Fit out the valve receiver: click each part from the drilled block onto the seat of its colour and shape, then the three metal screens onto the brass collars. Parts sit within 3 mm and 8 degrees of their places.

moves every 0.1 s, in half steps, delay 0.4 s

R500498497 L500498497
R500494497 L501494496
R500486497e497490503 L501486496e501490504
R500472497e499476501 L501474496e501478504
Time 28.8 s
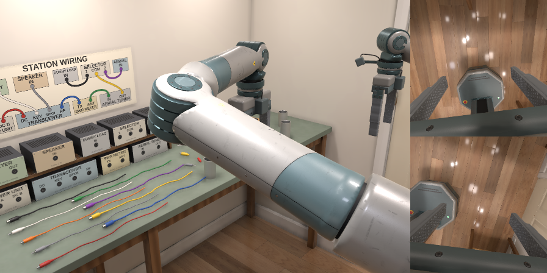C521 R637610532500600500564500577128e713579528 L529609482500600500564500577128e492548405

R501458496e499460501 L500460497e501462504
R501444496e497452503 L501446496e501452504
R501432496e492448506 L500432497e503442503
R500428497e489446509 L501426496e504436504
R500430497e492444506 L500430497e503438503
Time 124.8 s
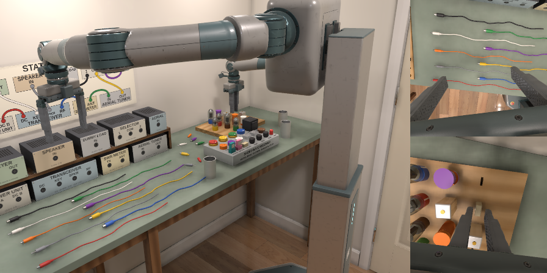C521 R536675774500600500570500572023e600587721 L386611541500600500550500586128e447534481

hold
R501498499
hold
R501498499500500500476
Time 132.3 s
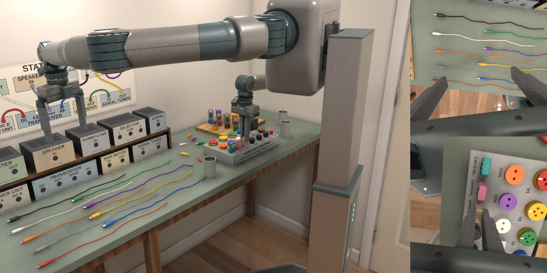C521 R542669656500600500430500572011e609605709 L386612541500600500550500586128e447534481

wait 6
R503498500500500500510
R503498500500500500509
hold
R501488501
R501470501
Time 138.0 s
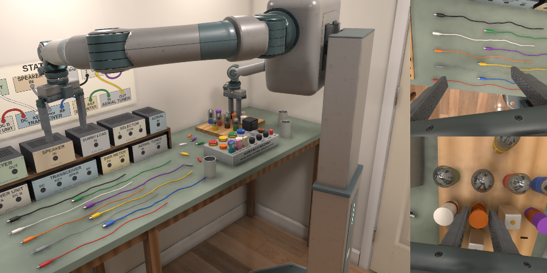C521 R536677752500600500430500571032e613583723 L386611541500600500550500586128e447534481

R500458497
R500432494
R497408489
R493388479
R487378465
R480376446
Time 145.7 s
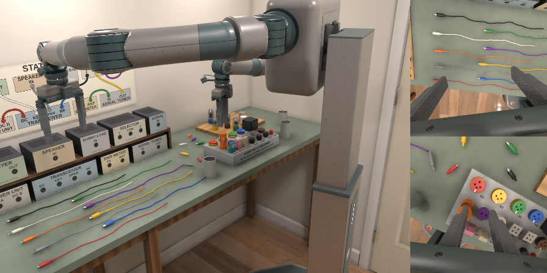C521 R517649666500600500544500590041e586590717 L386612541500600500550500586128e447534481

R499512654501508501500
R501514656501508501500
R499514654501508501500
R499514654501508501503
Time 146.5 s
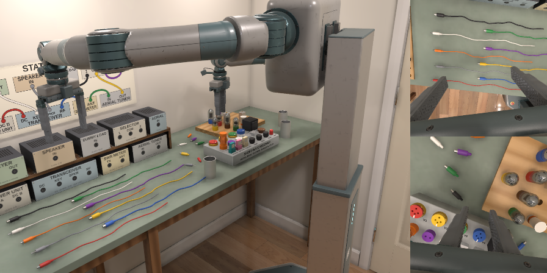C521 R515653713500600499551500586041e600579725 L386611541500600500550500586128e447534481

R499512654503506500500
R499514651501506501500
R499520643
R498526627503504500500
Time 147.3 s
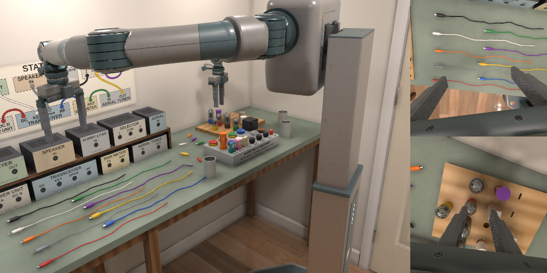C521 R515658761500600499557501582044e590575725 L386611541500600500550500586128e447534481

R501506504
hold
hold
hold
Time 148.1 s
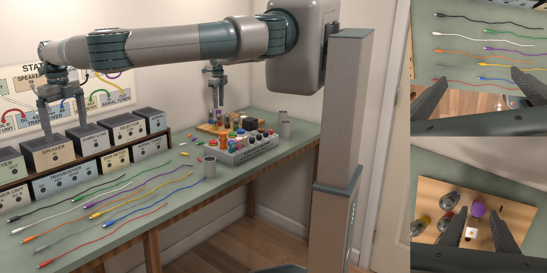C521 R514664772500600500558500581044e582577723 L386611541500600500550500586128e447534481

hold
hold
R501498499
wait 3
R503512497
R503528497
R503548497
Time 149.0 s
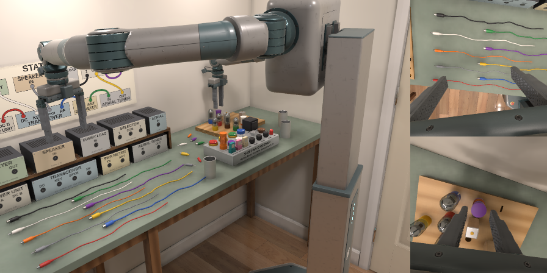C521 R514664772500600500558500581044e582577723 L386611541500600500550500586128e447534481

R501558499
R501556499
R503548497
R503530497
hold
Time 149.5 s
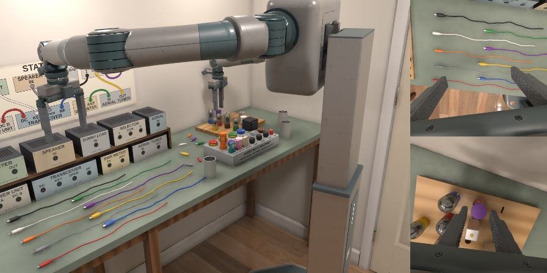C521 R514669772500600500558500581044e579579722 L386611541500600500550500586128e447534481

hold
hold
hold
R501498499500500500460
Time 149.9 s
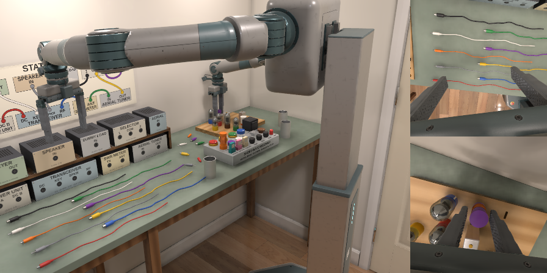C521 R514676772500600499558500581044e577581720 L386612541500600500550500586128e447534481

R501498499500500500460
R501498499500500500460
R504498499500500500490
R504488499500500500490
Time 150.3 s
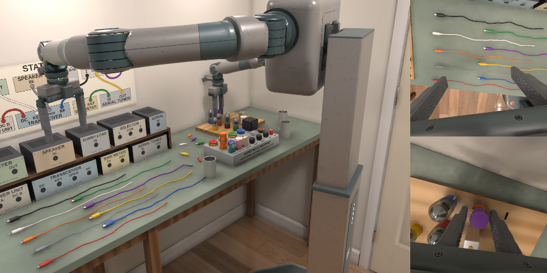C521 R514677772500600500558500581042e576582719 L386611541500600500550500586128e447534481

R504472499500500500490
R503448497
R503422494
R504400490e540458528
R507380487500500500500e544448532
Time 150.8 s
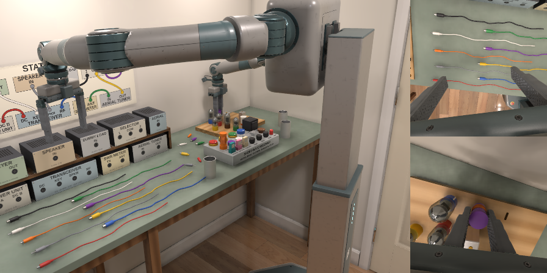C521 R514676772500600500558500581032e577581720 L386612541500600500550500586128e447534481

R510370479501500499500
R514364469
R520370455503500497500
R524376439503500497500
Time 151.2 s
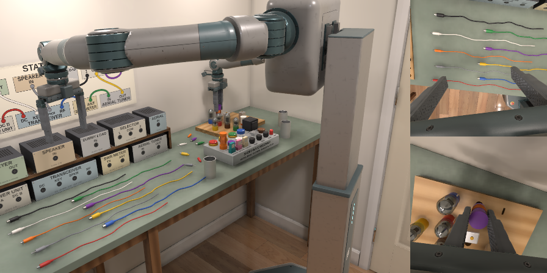C521 R514665771500600500558500581032e584576724 L386611541500600500550500586128e447534481

R529396425501500496500
R533422412501500496500
R533450412
R529472422
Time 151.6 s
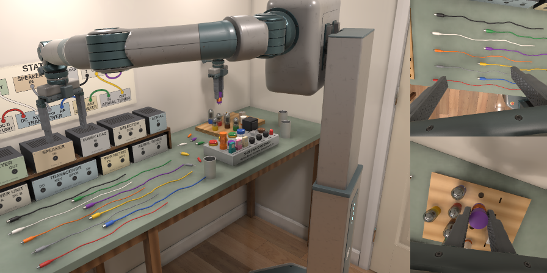C521 R516644767501600502558498581032e594568729 L386611541500600500550500586128e447534481

R521486442
hold
R508498483
hold
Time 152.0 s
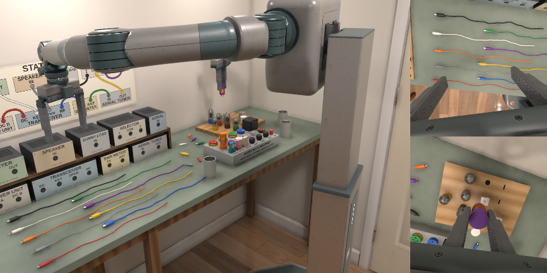C521 R520633756502600504558496581032e601565730 L386611541500600500550500586128e447534481

hold
hold
R503504480500496500500
R503510460500490500500e500502500
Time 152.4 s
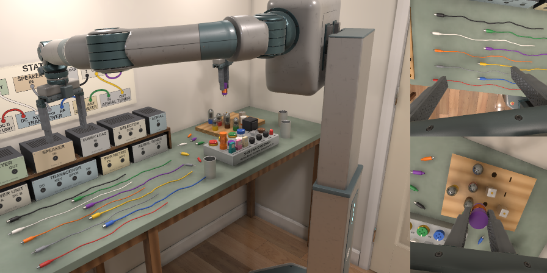C521 R522632749503600503558496581032e605565730 L386611541500600500550500586128e447534481

R504518434500480500500
R505524409499468499500
R508532384497454500500
R509538363496440499500
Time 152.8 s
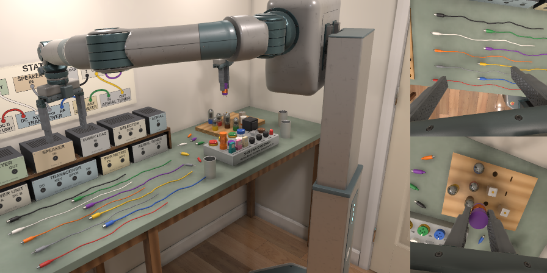C521 R523632746503600503556496582032e605565730 L386611541500600500550500586128e447534481

R510542350494428500500
R509544343494418500500
R510544342494414500500
R509546340494410500500
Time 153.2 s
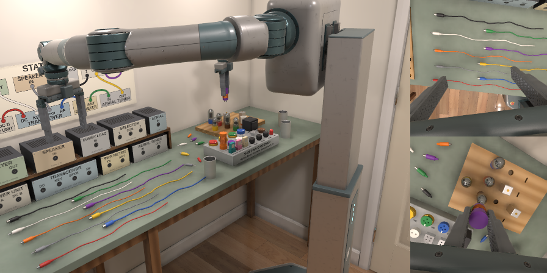C521 R523636734503600504542496591032e607566730 L386611541500600500550500586128e447534481

R512546340494410500500
R512544340496410501500
R510544342496414501500e448546476
R510544344497422500500
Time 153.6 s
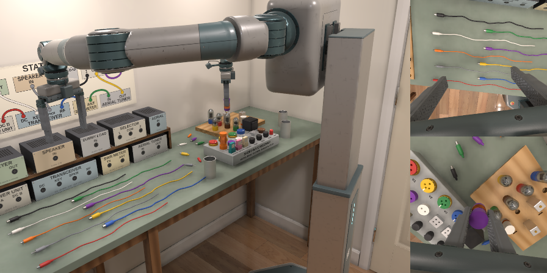C521 R524644707502600502494498600032e605573728 L386611541500600500550500586128e447534481

R509540357497434500500
R509536371497446500500
R509528397499460501500
R508520421499472501500
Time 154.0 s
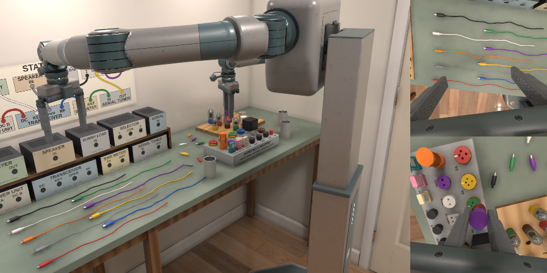C521 R525652682501600501449499586032e599580724 L386611541500600500550500586128e447534481

R505512449
hold
hold
hold
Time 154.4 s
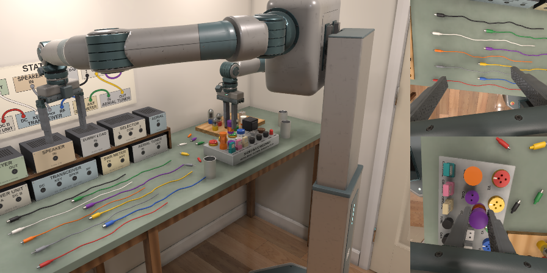C521 R526657664500600501429500570032e591587720 L386612541500600500550500586128e447534481

hold
hold
hold
R503498503
hold
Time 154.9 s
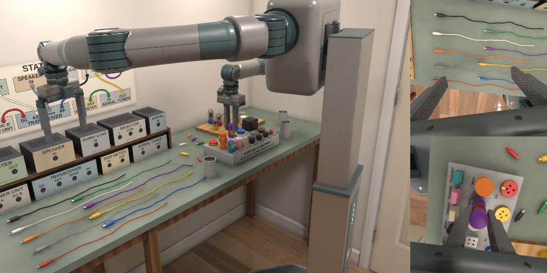C521 R527658661500600500427500568032e589589718 L386612541500600500550500586128e447534481

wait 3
R503506500
R503512500
R504516499
R503516500
R503516500
R503516500
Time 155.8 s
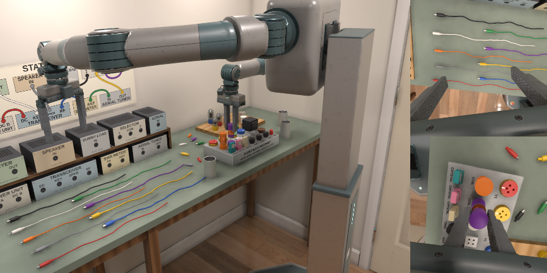C521 R527658661500600500427500568032e590589718 L386612541500600500550500586128e447534481

hold
R503506500
hold
hold
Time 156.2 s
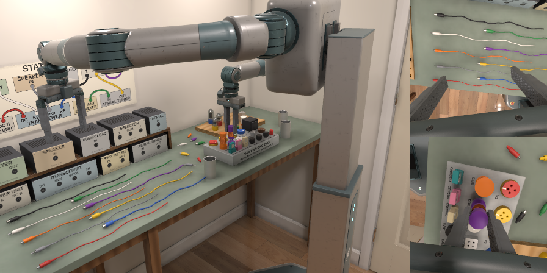C521 R527661661500600500427500568032e590590718 L386612541500600500550500586128e447534481

hold
R501500501
R503504500
R503510500
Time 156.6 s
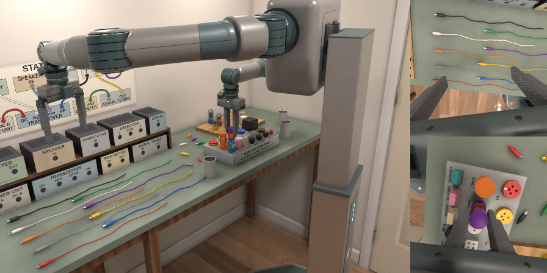C521 R527662661500600500427500568032e590591718 L386612541500600500550500586128e447534481

R503516500
R501522501
R501526501
R501528501
R503534500
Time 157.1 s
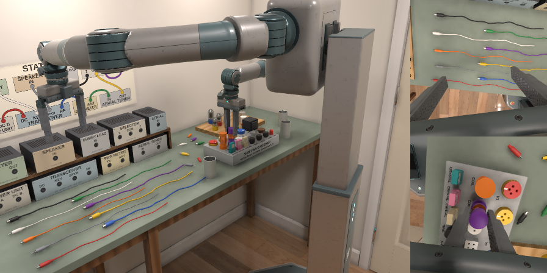C521 R527663661500600500427500568032e591591717 L386612541500600500550500586128e447534481

R503536500
hold
hold
hold
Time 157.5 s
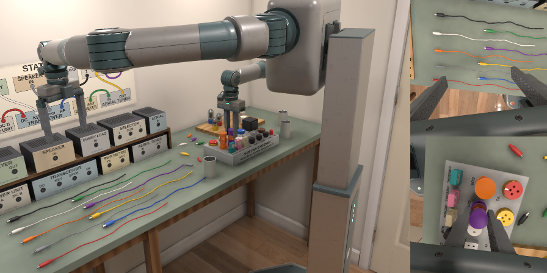C521 R527664661500600500427500568032e591592717 L386611540500600500550500586128e447534481

R504516501
R504500501
R504496501
hold
hold
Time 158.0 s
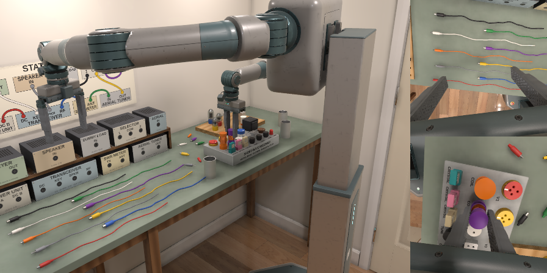C521 R527664661500600500427500568032e591592717 L386612541500600500550500586128e446534481

R503496500
hold
hold
R503496500500500500510
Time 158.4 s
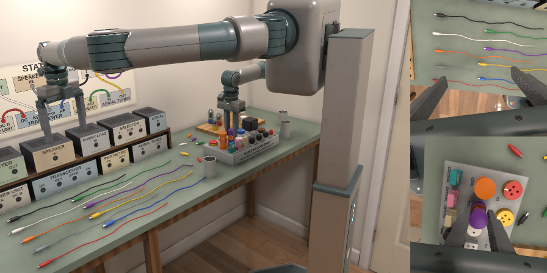C521 R527664661500600500427500568032e591592717 L386612541500600500550500586128e447534481

R503496500500500500509
R503494500
R503480500
R503462503
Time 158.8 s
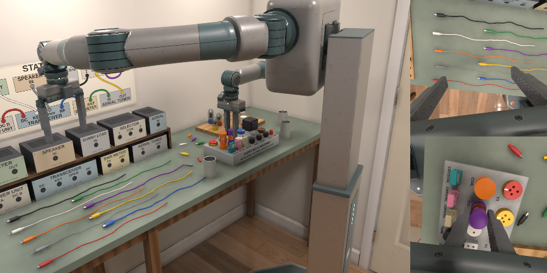C521 R527664661500600500427500568037e591592717 L386611541500600500550500586128e447534481

R504438510
R510426524
R517432556
R527450592
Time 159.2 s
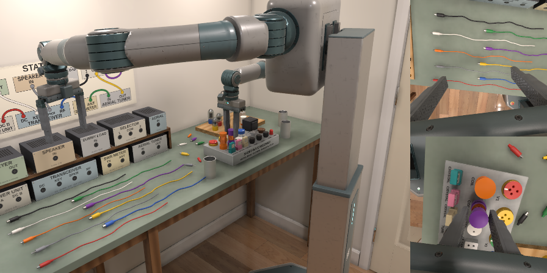C521 R527663661500600500427500568041e591591717 L386611541500600500550500586128e447534481

R536476620
R539494637
R540506644
R539512645500500500503
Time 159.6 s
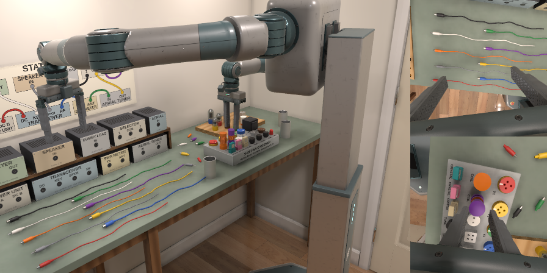C521 R528653666500600500427500568041e594584722 L386612541500600500550500586128e447534481

R540516644
R540518644
R540518644e561452510
R540518647
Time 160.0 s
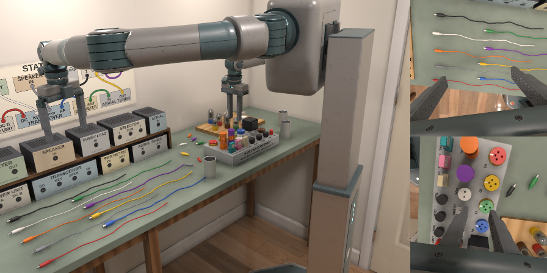C521 R533651687500600500427500568041e610573727 L386611541500600500550500586128e447534481

R540516647
R540518644
R538522636
R535528621
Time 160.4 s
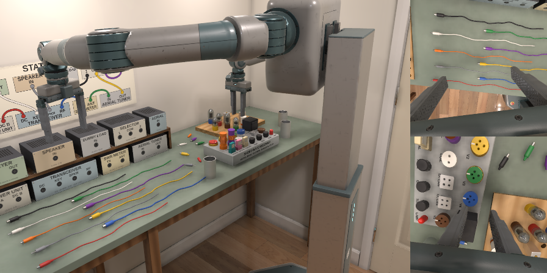C521 R538654706500600499427501568044e619568729 L386611541500600500550500586128e447534481

R527536592
R519540561
R512532534
hold
